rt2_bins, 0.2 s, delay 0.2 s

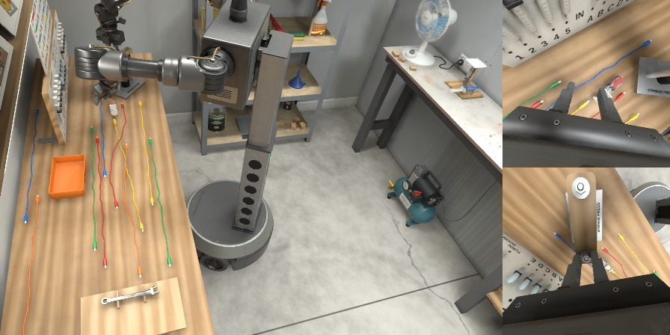R 634 -98 1065, 1 -1 -100, -100 2 -1, 20. L 600 118 973, 45 -12 -88, -26 -97 0, 43. Base. Camera -222 1304 2050, 7 -68 -73, -97 -22 12

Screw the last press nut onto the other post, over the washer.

0 128 128 128 128 128 134 209 128 128 128 128 128 128 155 128 128 128
